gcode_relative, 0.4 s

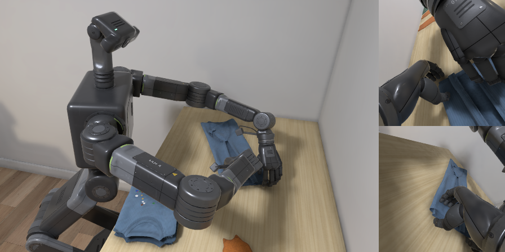R 451 -90 25, 0 10 -100, -5 99 10, 47, tips 15 16 124, 21 78 126, 4 78 125, -12 78 122, -27 80 109. L 581 -90 25, 0 6 -100, -6 100 6, 47, tips 15 -16 124, 21 -77 125, 4 -78 125, -13 -78 122, -27 -80 109. Base. Camera 236 -894 791, 6 84 -54, 100 -8 -1

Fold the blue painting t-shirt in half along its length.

T1 G91 G1 X0.0 Y0.1 Z-5.8 A0.0 B0.0 C0.0 S46.8
T2 G91 G1 X-0.3 Y0.8 Z-6.7 A0.0 B0.0 C0.0 S46.9
